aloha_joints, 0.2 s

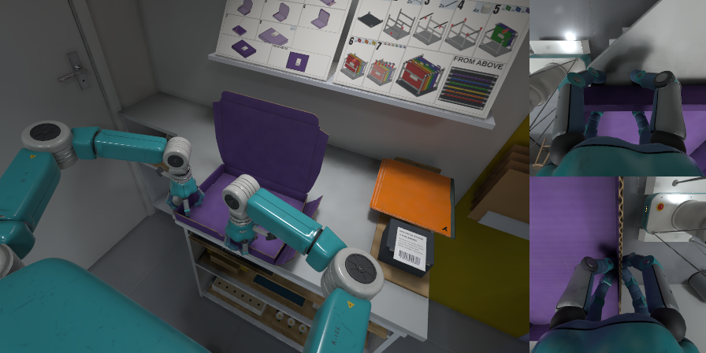R joints 91 25 -65 90 87 -97 -53, 447 -6 23, -1 0 -100, -71 70 1, 8, tips 0 -9 122, 12 0 122, 0 12 122, -10 0 123. L joints 96 60 -85 100 99 -82 -77, 495 229 17, -1 2 -100, 71 71 1, 48, tips 0 31 123, 29 0 122, 0 -30 122, -30 0 122. Torso joints 271. Base. Camera 78 -230 678, 68 31 -67, 46 -89 6
[1.668, 1.050, -1.475, 1.742, 1.722, -1.425, -1.337, 0.38, 0.000, 0.031, 0.123, 0.029, 0.000, 0.122, 0.000, -0.030, 0.122, -0.030, 0.000, 0.122, 1.587, 0.437, -1.143, 1.573, 1.512, -1.685, -0.920, 0.06, 0.000, -0.009, 0.122, 0.012, 0.000, 0.122, 0.000, 0.012, 0.122, -0.010, 0.000, 0.123, 0.271, 0.000, 0.000, 0.000]

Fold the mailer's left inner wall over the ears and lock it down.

[1.666, 1.053, -1.470, 1.742, 1.726, -1.421, -1.339, 0.48, 0.000, 0.035, 0.123, 0.036, 0.000, 0.123, 0.000, -0.038, 0.123, -0.037, 0.000, 0.124, 1.588, 0.436, -1.142, 1.570, 1.514, -1.686, -0.921, 0.31, 0.000, -0.031, 0.122, 0.032, 0.000, 0.123, 0.000, 0.032, 0.122, -0.030, 0.000, 0.123, 0.271, 0.000, 0.000, 0.000]
